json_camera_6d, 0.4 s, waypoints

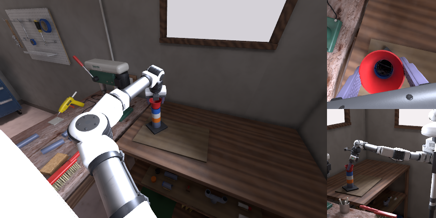R -48 -44 776, -5 51 86, 99 -7 10, 73. Base. Camera 619, 0 -82 -57
{"arm": {"position": [-0.048, -0.044, 0.776], "rotation": [-0.107, -0.859, 0.501, 0.993, -0.067, 0.097], "gripper": 0.073}, "base": [0.000, 0.000, 0.000]}

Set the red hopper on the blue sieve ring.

{"arm": {"position": [-0.048, -0.034, 0.784], "rotation": [-0.107, -0.859, 0.500, 0.993, -0.067, 0.097], "gripper": 0.068}, "base": [0.000, 0.000, 0.000]}
